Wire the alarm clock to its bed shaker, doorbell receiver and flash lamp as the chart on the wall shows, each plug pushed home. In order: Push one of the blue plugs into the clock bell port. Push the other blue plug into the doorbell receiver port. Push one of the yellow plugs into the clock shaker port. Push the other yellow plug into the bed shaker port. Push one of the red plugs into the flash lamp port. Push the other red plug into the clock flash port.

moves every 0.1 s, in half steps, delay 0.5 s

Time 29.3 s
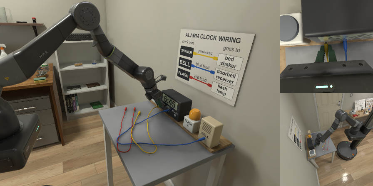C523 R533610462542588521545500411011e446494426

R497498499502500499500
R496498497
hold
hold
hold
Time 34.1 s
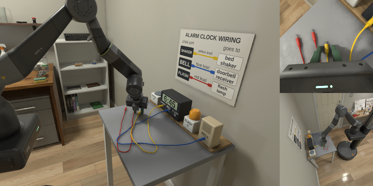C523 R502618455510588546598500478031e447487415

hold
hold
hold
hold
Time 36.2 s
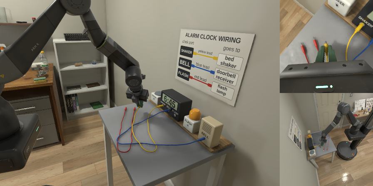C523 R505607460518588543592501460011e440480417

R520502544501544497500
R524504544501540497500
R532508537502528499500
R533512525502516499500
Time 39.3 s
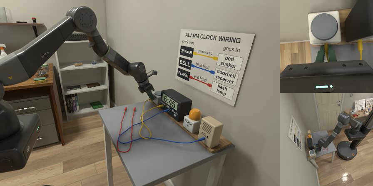C523 R523610485542588521545500411011e439496438

hold
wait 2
R495494496
R489484492
R480470488500498500500
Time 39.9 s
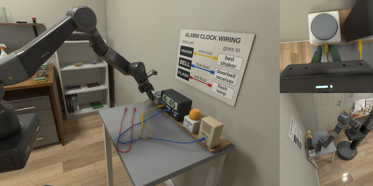C523 R523610485542588521545500411028e438496438

R470460483500494500500
R462462478500482500500
R458472473500468500500
R458488471500458500500
R462502469500450500500
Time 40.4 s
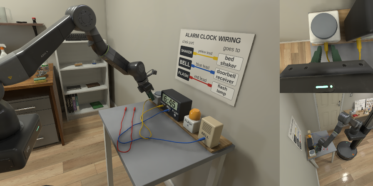C523 R521607484542588521545500411028e437493437

R462510469498444501500
R459510468499440503500
R456512467501438502500
R457512469501440502500
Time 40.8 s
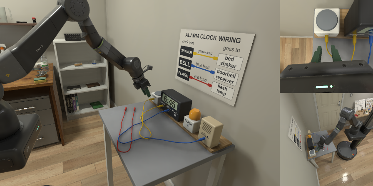C523 R514601480539588527557500418028e433485432

R461514471500444500500
R470520475500456500500
R478522480499470503500
R487518489499484503500
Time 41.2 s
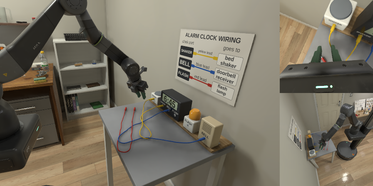C523 R505603474525588540585500448028e435480425

R494512494500492500500
hold
R497500499
hold
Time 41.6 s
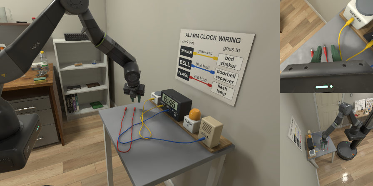C523 R497607467506588547599500488028e440481420

hold
R499510498
R499522498
R499530498
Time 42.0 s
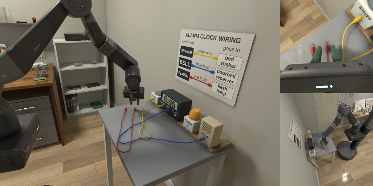C523 R496609467503588547600500494028e441482420

R497530499
R497524499
R499518498
hold
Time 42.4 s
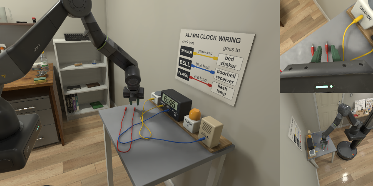C523 R495611467503588547600500494028e442484420

R500500500
R499498498500500500472
hold
R499498498
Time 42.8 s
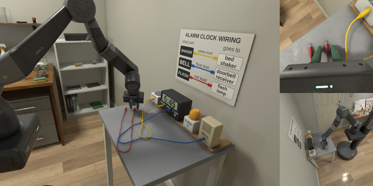C523 R495618467503588547600500494028e444488422

hold
hold
hold
hold
hold
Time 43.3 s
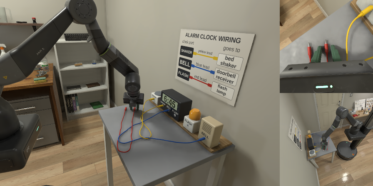C523 R495618467503588547600500494028e444488422

R497488499
R499474498
R505458493500504500500
R514452483500508500500
R531456462500518500500
R550468442500530500500
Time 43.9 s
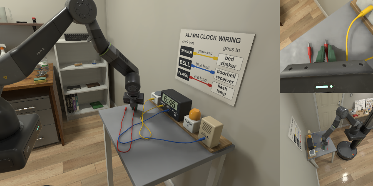C523 R495618467503588547600500494009e444488422

R569482422500540500500
R578494410500546500500
R582500406500548500500
R584500405499548498500
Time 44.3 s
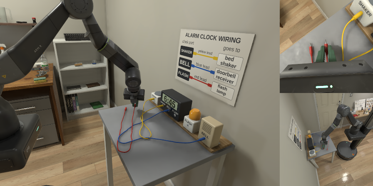C523 R498609464505588547599500489009e441481417

R584500405499548498500
R582498406499548498500
R582498404499548498500
R582498408499548498500
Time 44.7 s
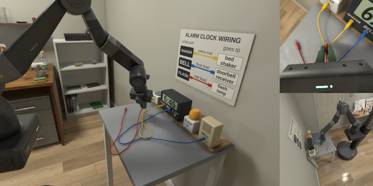C523 R514606447519588543591501458009e446481408

R575502426500540500500
R566506447500532500500
R556510473497520499500
R542512497497510499500
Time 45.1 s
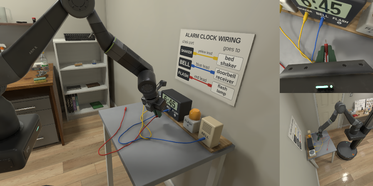C523 R530606428532588535573501432009e450483402

R527508508
R516504507
R505502504
hold
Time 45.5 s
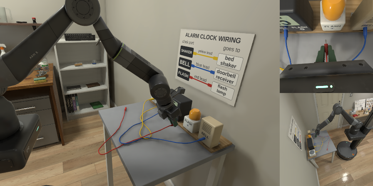C523 R548608410541589523547501412009e458491396

R498498501
hold
hold
R504496503
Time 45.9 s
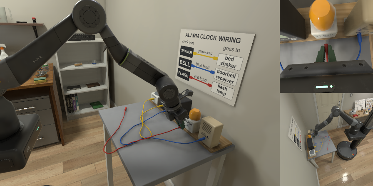C523 R554610411541589521545500411009e460495397

R507496505502500499500
R511498508
R514498508501500497500
R517496509
R519496510501500497500
R517498509
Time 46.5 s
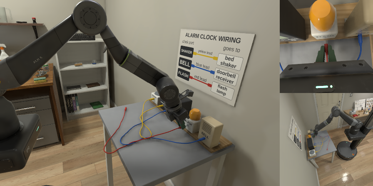C523 R555609412541589521545500411009e461496398

R517498509502500495500
R514498508
hold
R504496503501500497500
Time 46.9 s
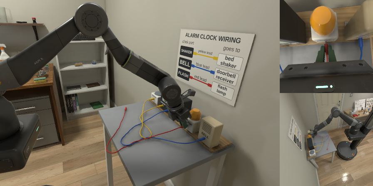C523 R557610413542588521545500411009e462498398

R497496499500500500500
R495496498
hold
hold
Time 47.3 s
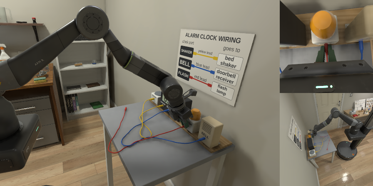C523 R559610414542588521545500411009e462499399

R497496499500500500517
hold
hold
hold
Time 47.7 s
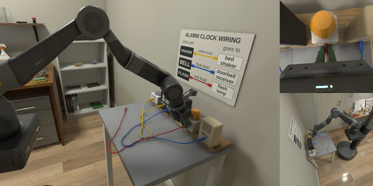C523 R559610414542588521545500411009e462499398

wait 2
R495494498
R488486495
R476472495500498500500
R461460496500494500500
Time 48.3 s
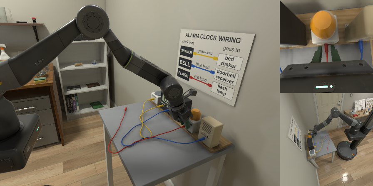C523 R559609414542588521545500411026e462498398

R446458510500488500503
R430470530500478500500
R415486552500468500500
R405500567500462500500
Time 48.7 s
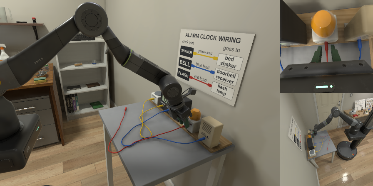C523 R557608413542588521545500411026e461497398

R401506576500458500500
R402508578500456500500
R402508578501456502500
R400508579501456502500
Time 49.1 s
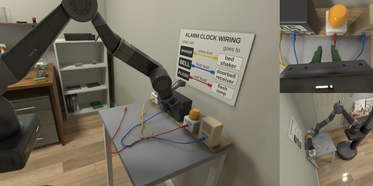C523 R544600418539588527556500417026e454486398

R397508578501456502500
R399508577500456500500
R401508576500456500500
R401510574501456502500
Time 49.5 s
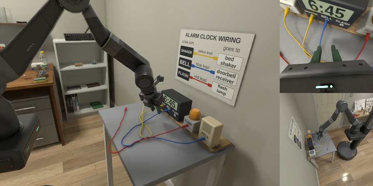C523 R520602437527588538582500443029e444478405

R414514564501462502500
R433518549501472502500
R458518531500482500500
R478516514500490500500
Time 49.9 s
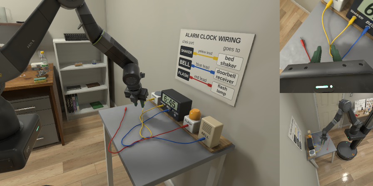C523 R498604454513588545596499473029e438475413

R492510502
R499502498
R499498498
hold
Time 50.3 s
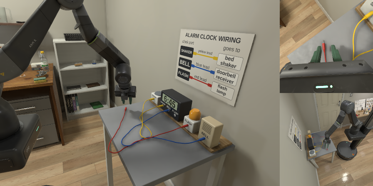C523 R483608466503588547600500495029e435476420

hold
R499510498
R499524498
R499530498
R499530498
R499524498
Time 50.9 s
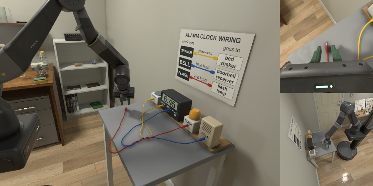C523 R482610466502588547600500496029e435477421

R499518498
hold
hold
hold
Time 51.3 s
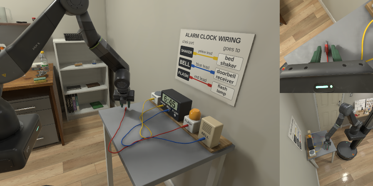C523 R482615466502588547600500497029e437480422

R497500499500500500471
hold
R499498498
hold
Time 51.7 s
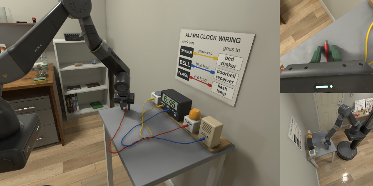C523 R482618466502588547600500496029e439483423

hold
hold
hold
hold
R499488498
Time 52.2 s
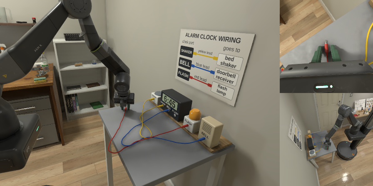C523 R482618466502588547600500496015e439483423

R499476498
R506460494500504500500
R518450488500510500500
R542456472500524500500
R564468459500538500500
R586482445500548500500
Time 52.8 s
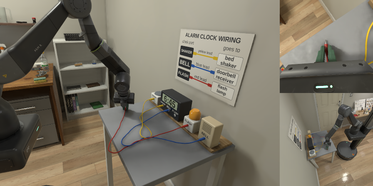C523 R482617466502588547600500496009e438482422

R601492434500556500500
R605498430499560498500
R605498430499562498500
R605500430499562498500
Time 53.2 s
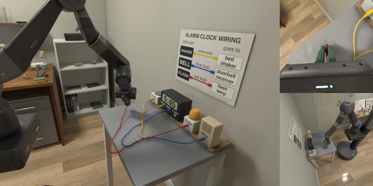C523 R489608462508588546599500483009e437477417

R604500432499558498500
R596502446499550498500
R582506463499540498500
R564510483499526498500
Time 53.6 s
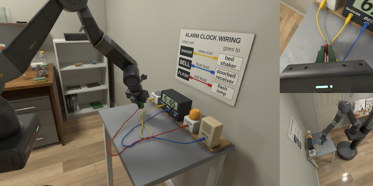C523 R511606448526589539582501443009e443479411

R546512500501512497500
R530510508
R516506507
R505502504
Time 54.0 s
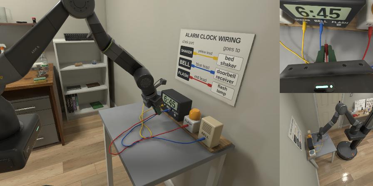C523 R533607434539589525553501415009e450486409

hold
hold
hold
R503498501
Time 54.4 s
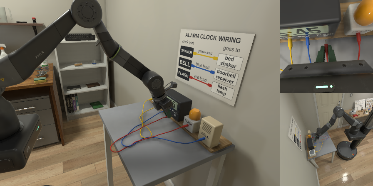C523 R543609434541588522545500411009e453492411

R507496505
R511496508
R516496507
R518498508501500497500
R520498512
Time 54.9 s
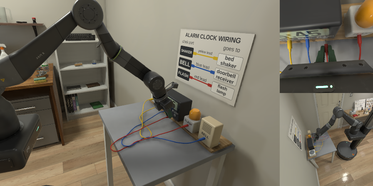C523 R543610434542588522546500411009e454492411

R517498509
R517496509502500495500
R513496507
hold
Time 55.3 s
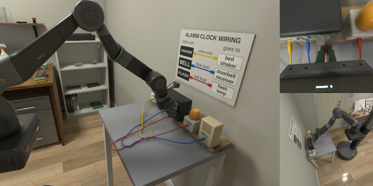C523 R545610436541589521546500411009e455494411

R504496503503500496500
R497496499502500499500
hold
hold
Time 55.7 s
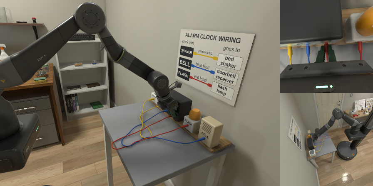C523 R547610437541589521545500411009e455496412

R497496499499500498517
hold
hold
R497498499
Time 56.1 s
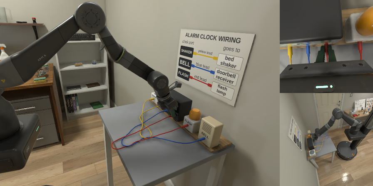C523 R547610437541589521545500411009e455495412

R497498499
R493490495
R483478491
R471460484501500502500
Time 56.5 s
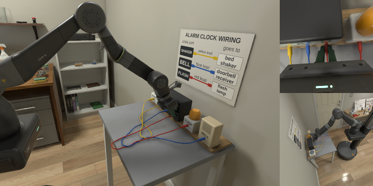C523 R547609437542588521545500411026e455495412

R458442478498500505540
R441432469496500509540
R429428464493500513540
R419424458490500519540
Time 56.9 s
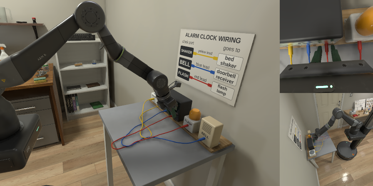C523 R547609437542588521545500411026e455494412

R416424456488500523540
R419430458488500520540
R428440462490500519540
R448458472493500516527
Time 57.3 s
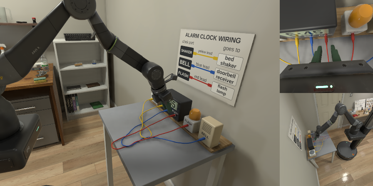C523 R538597432539590520545500411034e447482408

R468474484494500510500
R483488491
R494494497
hold
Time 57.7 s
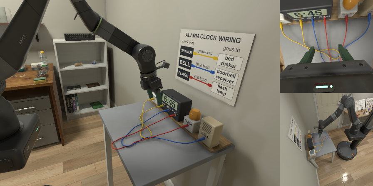C523 R518580422524596512545500411094e431465400

hold
hold
hold
hold
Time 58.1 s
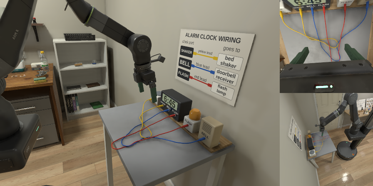C523 R512575419518598509545500411110e428462399

hold
hold
hold
hold
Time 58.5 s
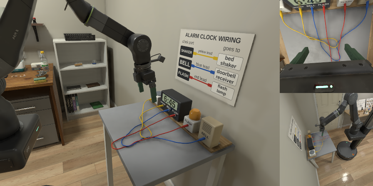C523 R512575419518598509545500411110e428462399

hold
hold
hold
hold
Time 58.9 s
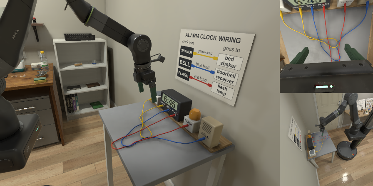C523 R512575419518598509545500411110e428462399

done
